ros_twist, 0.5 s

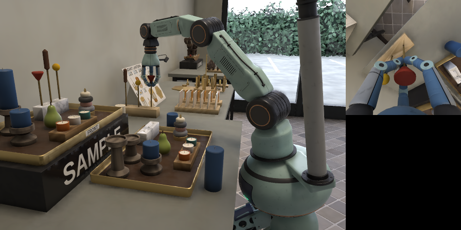R 382 -448 170, -1 0 -100, 5 100 0, 2, tips 0 -6 146, 9 5 147, -9 5 146. Base. Camera 391 941 428, -8 -95 -29, -100 8 1

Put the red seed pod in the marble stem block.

twist: {linear: {x: 0.016, y: 0.170, z: 0.061}, angular: {x: 0.02, y: 0.00, z: 0.00}}
gripper: {position: 0.000}
thumb: {thumb_x: 0.000, thumb_y: 0.000, thumb_z: 0.000}
index: {index_x: 0.000, index_y: 0.000, index_z: 0.000}
middle: {middle_x: 0.000, middle_y: 0.000, middle_z: 0.000}
cmd_vel: {linear: {x: 0.000, y: 0.000}, angular: {z: 0.000}}
